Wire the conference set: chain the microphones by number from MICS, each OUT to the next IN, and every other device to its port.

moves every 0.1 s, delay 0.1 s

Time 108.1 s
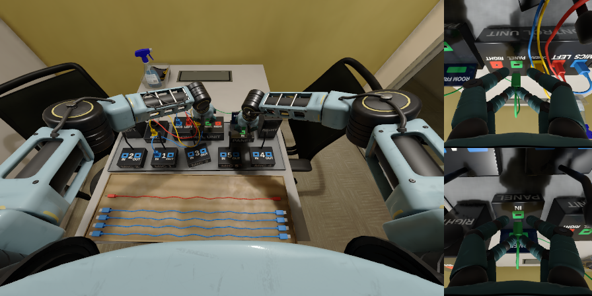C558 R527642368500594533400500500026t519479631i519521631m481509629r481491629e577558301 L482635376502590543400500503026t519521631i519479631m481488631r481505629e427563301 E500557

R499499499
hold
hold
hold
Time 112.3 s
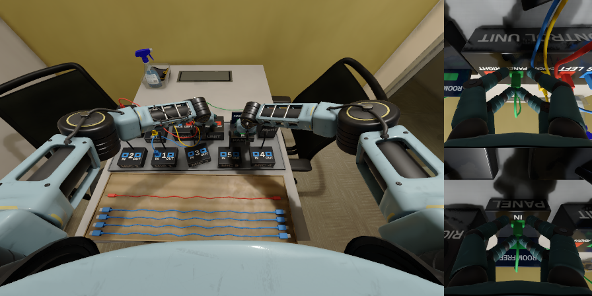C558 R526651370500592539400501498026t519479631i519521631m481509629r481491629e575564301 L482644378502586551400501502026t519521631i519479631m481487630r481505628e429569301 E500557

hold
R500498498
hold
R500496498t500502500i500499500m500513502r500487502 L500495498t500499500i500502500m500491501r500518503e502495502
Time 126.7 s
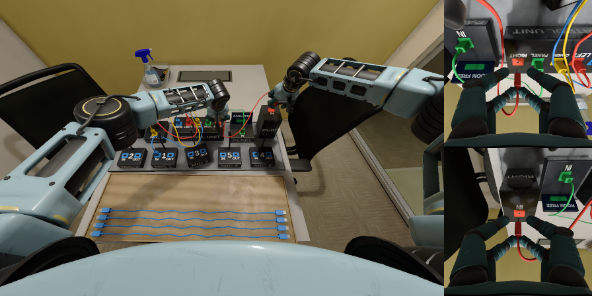C558 R559614379503591541400503500025t519479631i519521631m481509628r481491629e597546292 L495633376499591542400498500026t519521631i519479631m481491630r481508630e441563303 E500557

hold
hold
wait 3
R498498498 L498499498
L497499498
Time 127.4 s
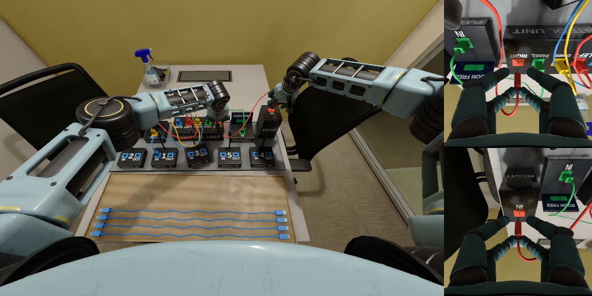C558 R559615379503591541400503500025t519479631i519521631m481509628r481491629e597546292 L495633377499590543400498500026t519521631i519479631m481491630r481508630e442563303 E500557

R498498498
hold
hold
hold
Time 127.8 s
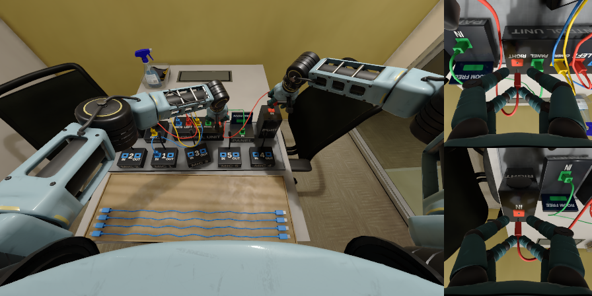C558 R559614379503591541400503500025t519479631i519521631m481509628r481491629e597546292 L495633377499590543400498500026t519521631i519479631m481491630r481508630e441563303 E500557

R499506500504500501500 L499506496506500501500
R499512502507499502500 L498512494511500501500
R499515501507499502500 L498515493510500500500
R499514500 L499513495
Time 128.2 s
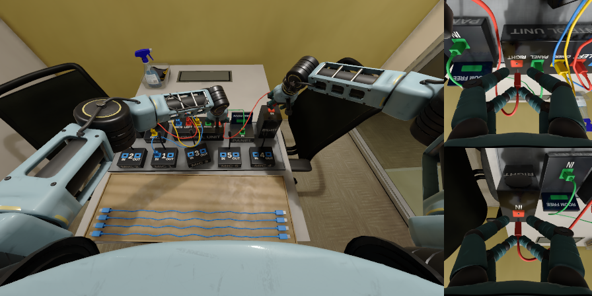C558 R559617380501589545400502500025t519479631i519521631m481509628r481491629e597547292 L495636376498587549400497500026t519521631i519479631m481491630r481508630e440564303 E500557

R499511500 L499510498
R499508501 L499508501
R499506502 L499506503
R499505503 L499505504
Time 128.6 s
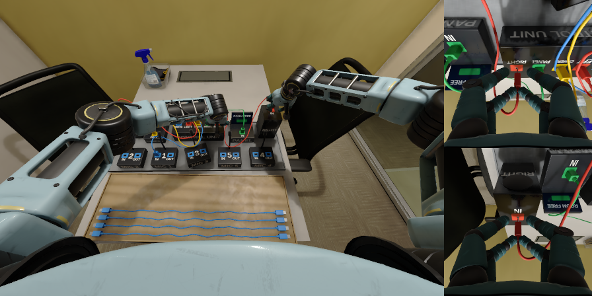C558 R559621380500588548400501499025t519479631i519521631m481509628r481491629e598549292 L495639376498586552400498500026t519521631i519479631m481491630r481508630e439566302 E500557

R499504504 L499505504
R499504504 L499505504
R499504502 L499504502
R499504499 L499503499
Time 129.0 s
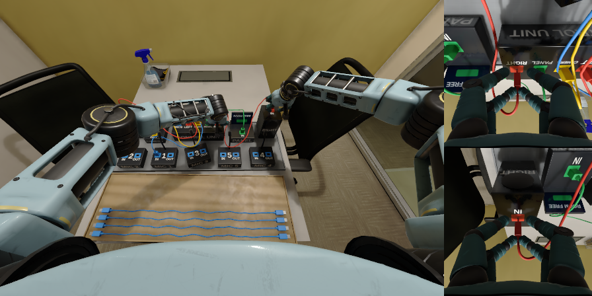C558 R559622382500588548400501499025t519479631i519521631m481509628r481491629e596550293 L495641378498586551400498500026t519521631i519479631m481491630r481508630e441567302 E500557

L499503498
R500502498 L499503498
hold
hold
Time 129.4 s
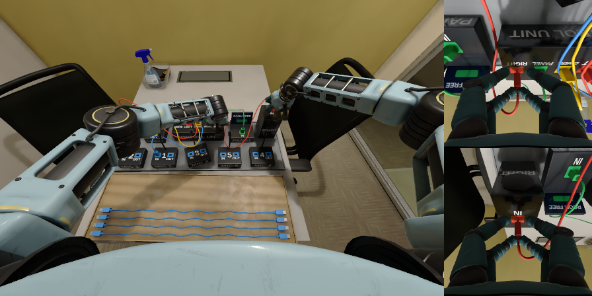C558 R559623382500588548400501499025t519479631i519521631m481509628r481492629e596551293 L495642378498585552400498500026t519521631i519479631m481491630r481508630e441568302 E500557

hold
R499505499 L499506499
R499509499 L499509499
R499512499 L499512499
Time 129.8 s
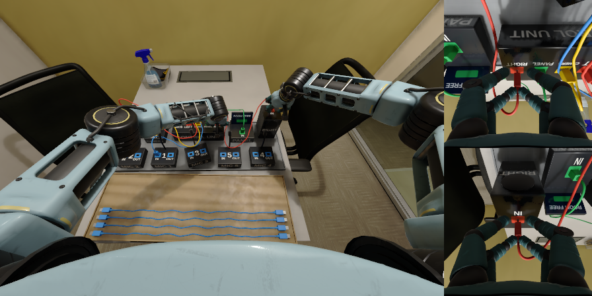C558 R559624382500588548400501499025t519479631i519521631m481509628r481492628e596551293 L495642378498585552400498500026t519521631i519479631m481491630r481508630e442568302 E500557

R499513500 L498513499
R500515500 L498515499
R500517500499500500500 L498518500e508506498
R500520501 L499521501
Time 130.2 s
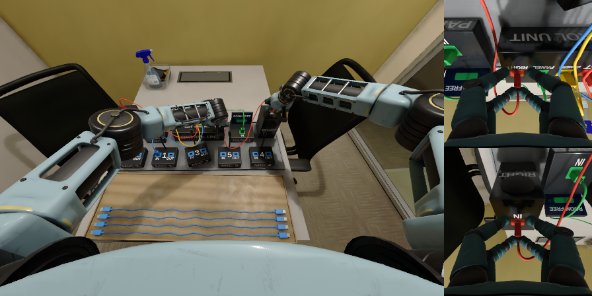C557 R559626384500587549400501499025t519479631i519521631m481508627r481492628e596552295 L495644379498585553400498500026t519521631i519479631m481491630r481508630e443570303 E500557

R500523502 L499522501
L498519501
R500521501 L498518501
R500516502 L498513501
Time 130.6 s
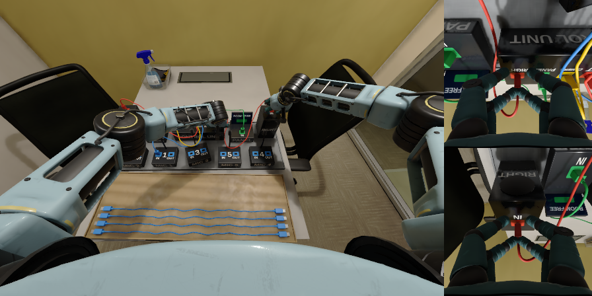C557 R559626385500586551400500499025t519479631i519521631m481507626r481492626e596553297 L495646381499584554400498500026t519521631i519479631m481493629r481506629e445570304 E500557

R500510502 L498507501
R500504502 L498501501
R500499501e499494501 L498496501
R500498500 L498495501
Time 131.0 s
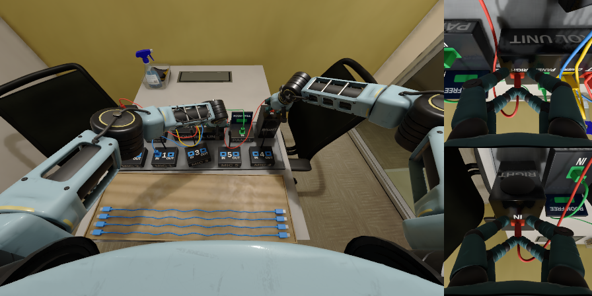C557 R559626383500587550400501499025t519479631i519521631m481507626r481493626e596553295 L495645379498585553400498500026t519521631i519479631m481493629r481506629e443569303 E500557

hold
R499499498
R499499498r500515492 Lm500524486
Rr500515491 Lr500481489
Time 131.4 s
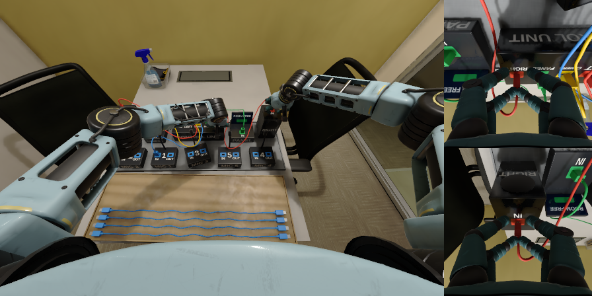C558 R559625382500588548400501499025t519479631i519521631m481508627r481493627e596551293 L495645378498586551400498500026t519521631i519479631m481492630r481505628e442568301 E500557

Rr500516490
R499501498
R499504498 L499499499
R499507498 L499500499
R499510498
R500513499
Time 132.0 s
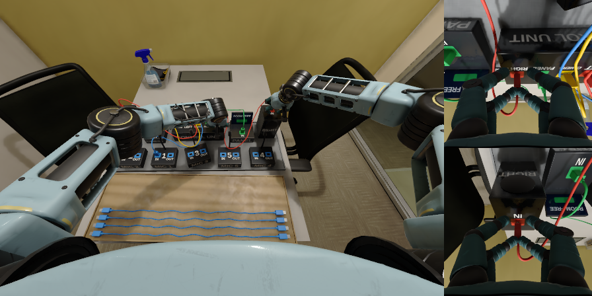C558 R559626382500588548400501499025t519479631i519521631m481507626r481492627e596551293 L495645378498586551400498500026t519521631i519479631m481493630r481505629e443569302 E500557

R500515499
R500517499m500486493
R500517499
R500518499
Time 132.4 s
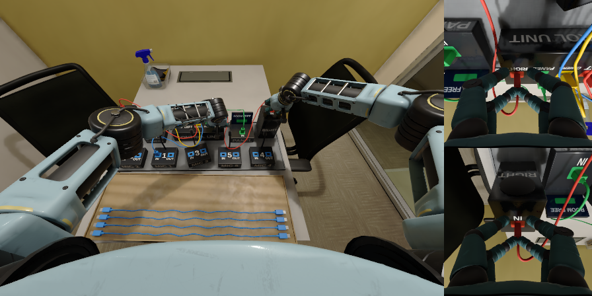C558 R559627383500587549400501499025t519479631i519521631m481507626r481492626e596552294 L495645378498586552400498500026t519521631i519479631m481493630r481506629e443569302 E500557

hold
R500518498
hold
hold
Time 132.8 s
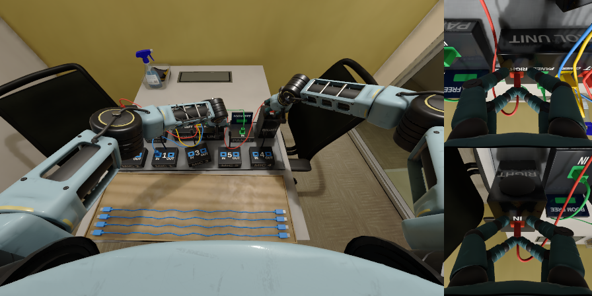C557 R559627384500586551400501499025t519479631i519521631m481506625r481492625e596553295 L495645379498586552400498500026t519521631i519479631m481493630r481506629e444569303 E500557

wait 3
L501501502
L501502503
hold
L501502503
hold
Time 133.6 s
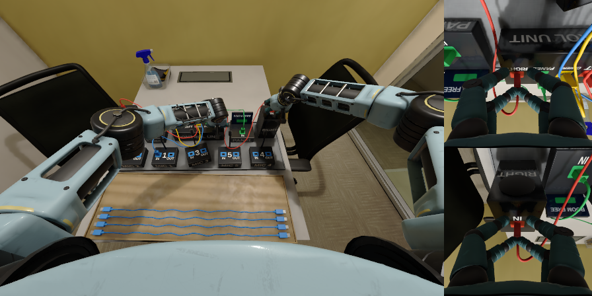C557 R559627384500586551400501499025t519479631i519521631m481506625r481492625e596553295 L495645379498585552400498500026t519521631i519479631m481493630r481506629e444569303 E500557

hold
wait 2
R500511498
R500505498
R500499498
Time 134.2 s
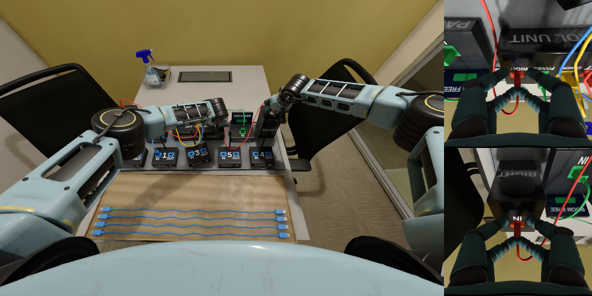C557 R559627384500586550400501499025t519479631i519521631m481506625r481492625e596553295 L495645379498585552400498500026t519521631i519479631m481493630r481506629e445569303 E500557

R500494498
R500493498 L500501500500500500500
R500494499
Rm500485492r500515491
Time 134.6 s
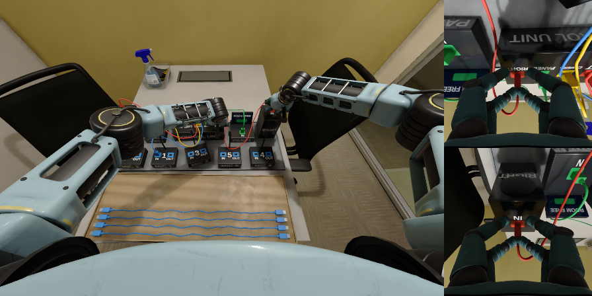C558 R559626382500588548400501499025t519479631i519521631m481507626r481493626e596552294 L495645379498585552400498499026t519521631i519479631m481493629r481506629e443569302 E500557

Rm500484490
hold
Rr500514490
hold
R499495499t500501500i500499500m500515505r500484506 L499498499t500498500i500502500m500485502r500516502
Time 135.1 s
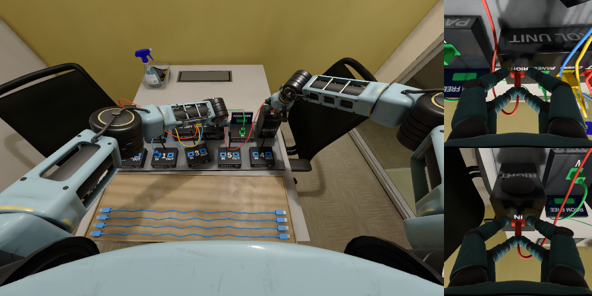C558 R559626382500588547400501499025t519479631i519521631m481507627r481493626e596552293 L495645378498585552400498499026t519521631i519479631m481493629r481506629e443569301 E500557

R499491499m500520507r500480508 L499491499m500482502r500519502
R499483500499499500500m500523507r500477508 L499478499498502500500m500480502r500521502
R500474499497497500500m500509503r500492503 L498464498496504500500m500492501r500508501
R501464497494494499500m500499500r500501500 L493452496492508500500m500501500r500499500
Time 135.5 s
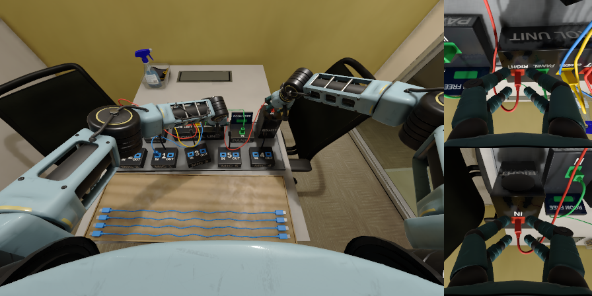C558 R559623382500588548400501499024t519480631i519520631m481521632r481479632e596550293 L495642378498586552400498500023t519520631i519480631m481479631r481521631e442567302 E500557

R501455495491491499500 L487446492488511501500
R500452491487488498500m500496499 L477448487484515502500r500497500
R499454484483484498500r500502499 L467457480481517503500e467475498
R498461475480481497500 L456469473479519503500
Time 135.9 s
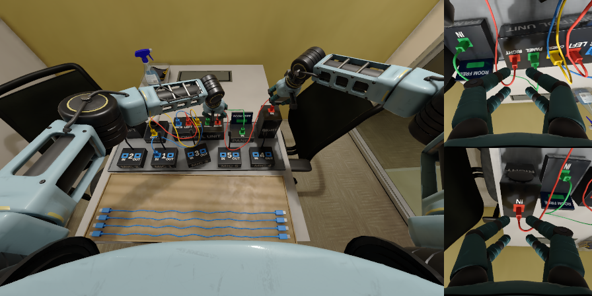C558 R560610381497592540400501490023t519480631i519520631m481521632r481479632e597546292 L492627376502591542401497511023t519519631i519481631m481480631r481521631e434559303 E500557

R496470465479479495500 L449480468479520504500
R496480456479479494500e496487501 L444488464479520506500
R495489450479479492500e497490501 L441492462479520507500
R495495447479479491500e497491501 L440495462479520508500
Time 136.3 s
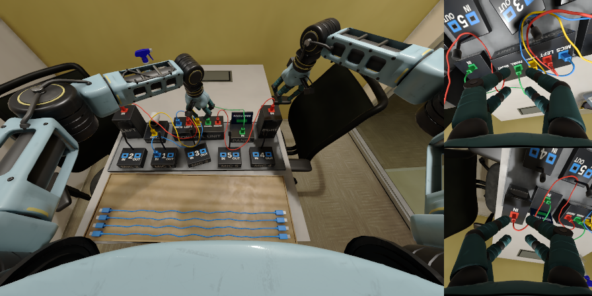C558 R559600371496598518405501469023t519480631i519520631m481520631r481480631e596541292 L477618367504598520405498533023t519519631i519481631m481480631r481520631e421554301 E500557

R495499446479479490500 L440496462479520509500
R495502445479479488500 L441497462480520511500
R494504445480478487500 L441497461480521513500
R493507446481478486500 L441497462481521514500e480493489
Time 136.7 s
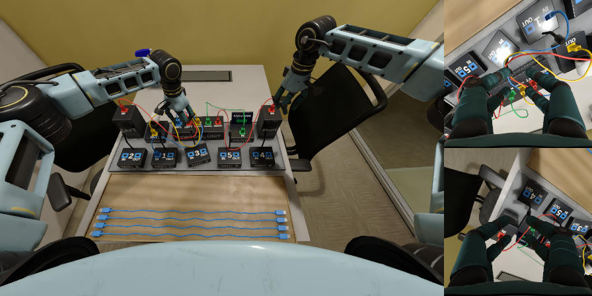C558 R558599354505600495415501447023t519480631i519520631m481520631r481480631e597538291 L458617355497600498415498553023t519519631i519481631m481480631r481520631e411552297 E500557

R493510446481479485500 L441497461481521515500e481493489
R492513447483479483500 L441497461482520516500e480494488
R492515448484479482500 L441497461483520517500e480495487
R492519449485479482500e488500507 L442498461484521518500e480494486
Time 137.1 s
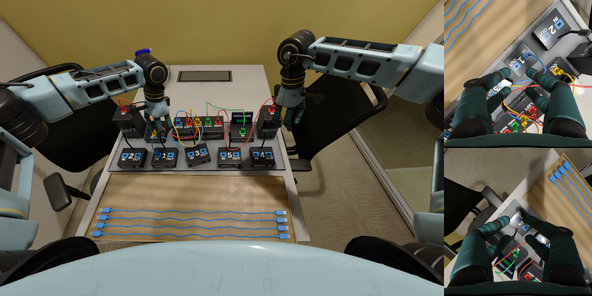C558 R556601336524595479431501428023t519480631i519520631m481520631r481480631e595537293 L438616342478596481431499572023t519519631i519481631m481480631r481520631e403550293 E500557

R491523451486479481500e475500513 L442500460486521519500
R491528453487479480500e467501516 L443503459487521520500
R491532456488479479500e461507518 L443506459488521521500
R492536460490479479500e459515518 L444511460489521522500
